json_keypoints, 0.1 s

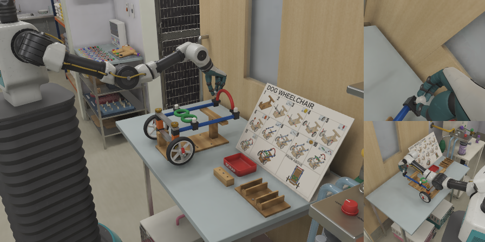R 675 -406 188, -2 -7 -100, 100 0 -2, 8, tips 15 35 124, 24 59 125, 6 58 125, -10 43 55, -22 42 51. Base. Camera -383 -1444 734, 58 70 -42, 76 -65 -5
{"arm": {"points": [676.9, -397.5, 307.5, 660.8, -406.1, 188.1, 689.0, -406.0, 187.6], "thumb": [14.5, 35.0, 124.0], "index": [23.6, 58.9, 125.0], "middle": [6.1, 57.7, 124.9], "ring": [-10.2, 43.1, 55.5], "little": [-21.7, 41.7, 50.7]}, "base": [0.0, 0.0, 0.000]}

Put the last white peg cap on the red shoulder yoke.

{"arm": {"points": [676.2, -398.0, 307.9, 664.2, -406.6, 188.4, 684.2, -406.5, 188.1], "thumb": [15.4, 44.3, 121.1], "index": [22.6, 53.5, 123.2], "middle": [6.0, 53.5, 123.0], "ring": [-10.4, 43.4, 55.1], "little": [-21.0, 40.9, 51.2]}, "base": [0.0, -0.1, 0.000]}
